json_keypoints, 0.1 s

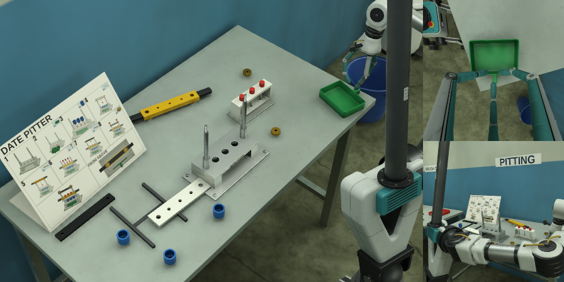R 585 -369 73, 0 16 -99, 86 -51 -8, 31, tips 0 -22 199, 18 10 200, -19 11 200. Base. Camera -508 894 1503, 58 -35 -74, -52 -85 0
{"arm": {"points": [584.9, -387.5, 191.5, 563.4, -355.9, 75.0, 606.9, -381.5, 71.0], "thumb": [0.0, -21.9, 199.5], "index": [18.5, 10.5, 199.7], "middle": [-19.1, 11.0, 199.6]}, "base": [0.0, 0.0, 0.000]}

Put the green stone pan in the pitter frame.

{"arm": {"points": [589.3, -408.1, 189.4, 566.4, -381.3, 71.9, 610.6, -405.7, 68.6], "thumb": [0.0, -21.3, 199.6], "index": [18.8, 10.4, 199.4], "middle": [-19.2, 11.0, 199.8]}, "base": [0.1, -0.2, 0.000]}
